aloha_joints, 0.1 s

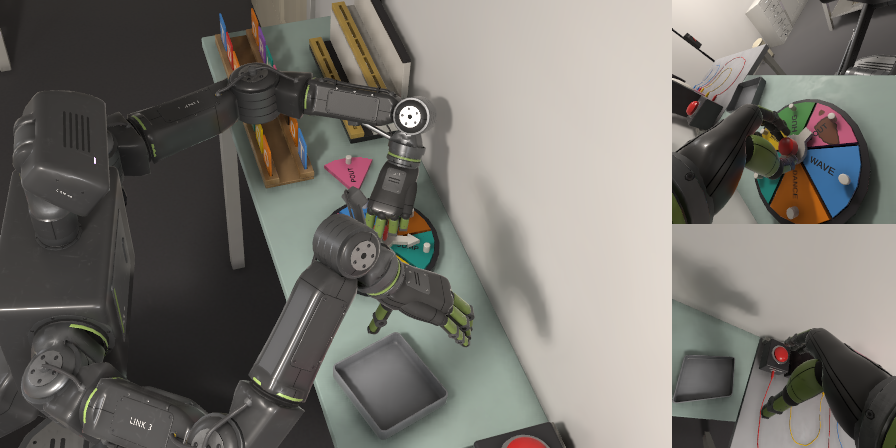R joints 114 38 -67 81 -103 103 -141, 534 -218 322, 0 0 -100, 100 0 0, 96, tips 15 -12 123, 21 106 124, 4 106 125, -13 107 122, -28 104 102. L joints 91 32 -83 57 124 -95 -86, 536 179 57, -1 0 -100, 41 91 -1, 31, tips 15 -25 124, 24 -72 125, 6 -70 125, -10 -40 66, -22 -40 59. Torso joints 257. Camera 340 -1017 1478, 6 65 -76, 100 -7 2
[1.586, 0.563, -1.457, 0.991, 2.172, -1.661, -1.499, 0.32, 0.015, -0.025, 0.124, 0.024, -0.072, 0.125, 0.006, -0.070, 0.125, -0.010, -0.040, 0.066, -0.022, -0.040, 0.059, 1.991, 0.657, -1.169, 1.405, -1.796, 1.796, -2.456, 1.00, 0.015, -0.012, 0.123, 0.021, 0.106, 0.124, 0.004, 0.106, 0.125, -0.013, 0.107, 0.122, -0.028, 0.104, 0.102, 0.257]

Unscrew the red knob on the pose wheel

[1.589, 0.560, -1.460, 0.990, 2.169, -1.660, -1.495, 0.25, 0.016, -0.034, 0.123, 0.024, -0.068, 0.125, 0.006, -0.065, 0.124, -0.010, -0.040, 0.065, -0.021, -0.039, 0.058, 1.991, 0.657, -1.169, 1.404, -1.796, 1.796, -2.457, 1.00, 0.015, -0.012, 0.123, 0.021, 0.106, 0.124, 0.004, 0.106, 0.125, -0.013, 0.107, 0.122, -0.028, 0.104, 0.102, 0.257]
